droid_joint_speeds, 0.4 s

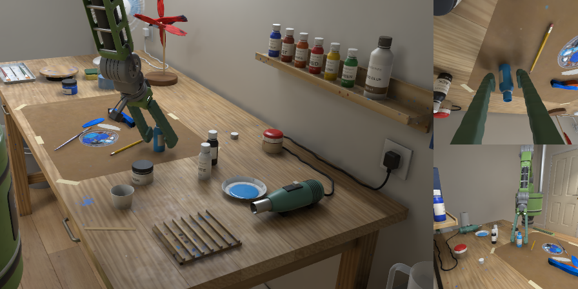R joints -35 63 97 -1 -16 1, 678 421 43, 48 33 -81, -57 82 0, 57. Torso joints 73. Camera 122 -788 641, 48 77 -42, 86 -51 5

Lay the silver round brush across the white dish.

[0.00, -0.07, 0.09, 0.00, -0.02, 0.00, 0.58, 0.000]
